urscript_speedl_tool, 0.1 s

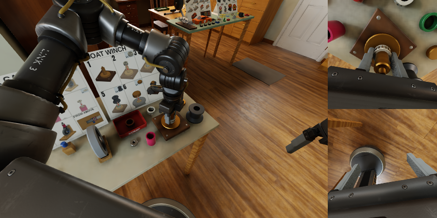R 414 348 146, 0 100 0, 95 0 -31, 110. L 30 455 359, 0 100 0, 54 0 84, 40. Base. Head 18 48. Camera 1288, 0 74 67, 100 0 0

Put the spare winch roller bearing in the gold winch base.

speedl(in_tool([0.000, 0.000, 0.000, 0.00, 0.00, 0.00]), a=5) # right
rq_move(0) # right
speedl(in_tool([0.000, 0.000, 0.000, 0.00, 0.00, 0.00]), a=5) # left
rq_move(186) # left
set_base([0.000, 0.000, 0.00])
set_head([0.00, 0.00])
